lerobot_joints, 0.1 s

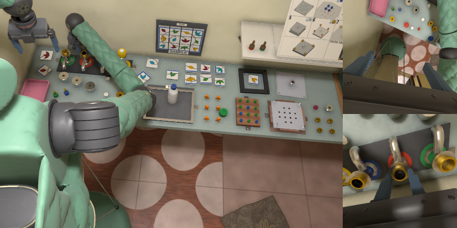R joints 36 18 -42 85 36 -102 49, 806 -94 896, 0 0 -100, 17 98 0, 35. L joints 164 -2 -140 135 -17 33 -126, 443 -37 1347, 0 0 -100, 0 -100 0, 110. Torso joints 896. Camera -303 -366 2200, 47 -10 -88, -11 -99 6
{"right_j1.pos": 35.6, "right_j2.pos": 17.8, "right_j3.pos": -41.9, "right_j4.pos": 85.5, "right_j5.pos": 35.7, "right_j6.pos": -101.6, "right_j7.pos": 48.5, "right_grip.pos": 32, "left_j1.pos": 164.3, "left_j2.pos": -1.8, "left_j3.pos": -139.5, "left_j4.pos": 134.8, "left_j5.pos": -16.8, "left_j6.pos": 32.9, "left_j7.pos": -126.1, "left_grip.pos": 100, "t1.pos": 895.9}

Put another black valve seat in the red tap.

{"right_j1.pos": 35.4, "right_j2.pos": 19.1, "right_j3.pos": -41.9, "right_j4.pos": 87.6, "right_j5.pos": 36.3, "right_j6.pos": -102.4, "right_j7.pos": 47.2, "right_grip.pos": 32, "left_j1.pos": 164.4, "left_j2.pos": -1.8, "left_j3.pos": -139.5, "left_j4.pos": 134.8, "left_j5.pos": -16.8, "left_j6.pos": 32.9, "left_j7.pos": -126.1, "left_grip.pos": 100, "t1.pos": 895.8}
